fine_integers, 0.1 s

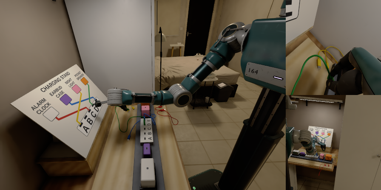R 548 -375 106, -25 -18 -95, -21 -95 23, 0, tips 15 38 124, 16 56 125, 7 45 63, -10 42 56, -22 41 51. Base. Camera 628 282 556, -25 -84 -49, -95 31 -5
54754,-37543,10637,28905,-3496,-3445,0,1498,3806,12394,1616,5558,12477,652,4469,6315,-1030,4177,5650,-2170,4105,5141,0,0,0

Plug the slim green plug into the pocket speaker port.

54708,-37847,13342,27119,-7063,-2381,0,1710,5302,11872,1887,4131,11887,652,4551,6224,-1016,4362,5560,-2144,4147,5092,4,-1,3
